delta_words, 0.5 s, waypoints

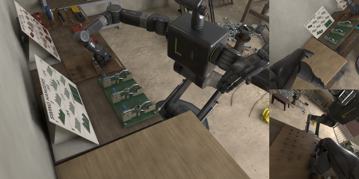R -184 861 1105, 0 100 0, 99 0 12, 14, tips 17 26 106, 17 67 108, 7 43 74, -10 40 66, -22 39 59. L 381 549 583, 0 100 0, 98 0 22, 96, tips 15 12 123, 21 -106 124, 4 -106 125, -13 -107 122, -28 -104 102. Base. Camera 861, 2 71 71, 100 -2 0

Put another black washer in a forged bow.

R down 5 cw 1 close 7t500505500i500496499m500500500r500500500l500500500 L right 0 B500500500
